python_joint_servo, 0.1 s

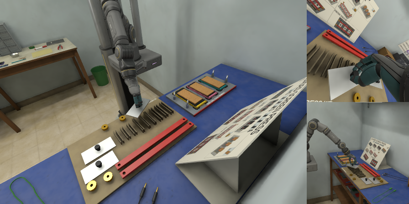R joints 49 27 24 111 -41 9 30, 497 -212 880, 0 0 -100, 92 -40 0, 12, tips 13 27 104, 20 51 105, 5 52 105. Torso joints 523. Base. Camera 945 -419 1288, -64 41 -64, 60 80 -9
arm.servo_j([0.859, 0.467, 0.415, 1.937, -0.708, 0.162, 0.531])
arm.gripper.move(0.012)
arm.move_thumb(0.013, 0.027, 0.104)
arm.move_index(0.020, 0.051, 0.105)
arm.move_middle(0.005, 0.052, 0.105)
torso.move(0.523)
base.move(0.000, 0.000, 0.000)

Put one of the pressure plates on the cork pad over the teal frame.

arm.servo_j([0.784, 0.423, 0.466, 2.008, -0.707, 0.147, 0.518])
arm.gripper.move(0.000)
arm.move_thumb(0.014, 0.041, 0.099)
arm.move_index(0.019, 0.044, 0.103)
arm.move_middle(0.005, 0.044, 0.102)
